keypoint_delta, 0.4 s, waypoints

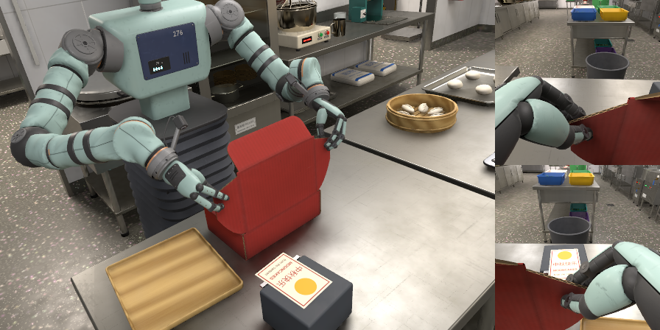R -93 417 614, 66 72 20, 29 0 -96, 0, tips 12 31 104, 21 40 105, 3 44 106. L 136 415 801, -34 72 -61, -87 0 49, 0, tips 11 -35 104, 17 -44 104, 3 -47 106. Base. Camera 591, -5 49 87, 99 10 0

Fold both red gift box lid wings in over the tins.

R490504543520493456509493454t504516494i496491496m501493496 L460504519540493473544493483t503483493i499509496m501509495
